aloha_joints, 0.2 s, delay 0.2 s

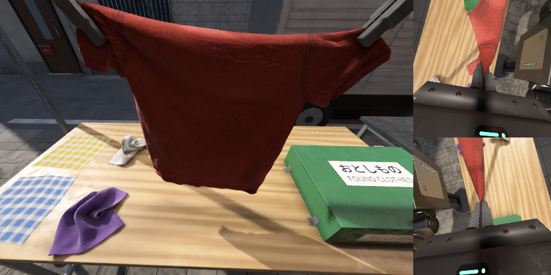R joints 168 34 -134 87 -63 79 69, 420 -248 1322, 4 52 -85, 100 -7 0, 3. L joints 162 31 -124 88 -52 75 -96, 433 173 1321, 0 -53 -85, -100 0 0, 3. Torso joints 634. Base. Head 0 38. Camera 137 0 1343, 79 0 -62, 0 -100 0
[2.822, 0.535, -2.165, 1.538, -0.916, 1.314, -1.682, 0.03, 2.931, 0.587, -2.337, 1.523, -1.105, 1.378, 1.208, 0.02, 0.634, 0.000, 0.000, 0.000, -0.001, 0.663]

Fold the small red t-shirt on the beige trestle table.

[2.822, 0.535, -2.165, 1.538, -0.916, 1.314, -1.682, 0.05, 2.932, 0.587, -2.338, 1.523, -1.105, 1.378, 1.207, 0.05, 0.634, 0.000, 0.000, 0.000, -0.001, 0.663]
